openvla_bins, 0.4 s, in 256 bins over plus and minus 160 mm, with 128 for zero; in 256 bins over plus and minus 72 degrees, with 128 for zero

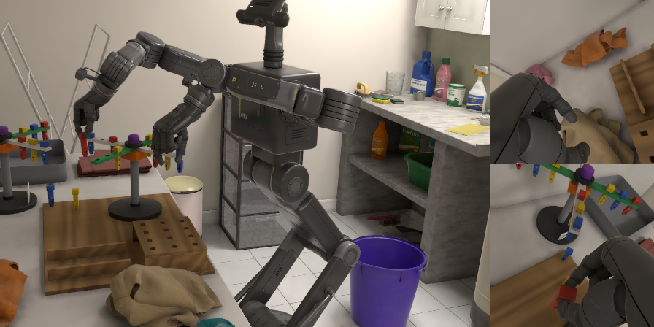R -464 -85 1657, -11 99 12, -78 -16 61, 3, tips 16 34 124, 16 60 125, 7 45 63, -10 42 57, -22 41 51. L -181 -12 1380, -4 95 31, 86 -12 50, 15, tips 15 -26 124, 15 -68 125, 6 -43 74, -10 -40 66, -22 -39 59. Base. Camera 1542, 4 -95 -30

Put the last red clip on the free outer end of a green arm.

158 122 110 126 114 132 0 128 128 128 128 128 128 128 128 128 127 129 127 128 129 127 128 128 128 128 128 128 39 128 128 128 128 128 128 128 128 128 128 128 128 128 128 128 128 128 128
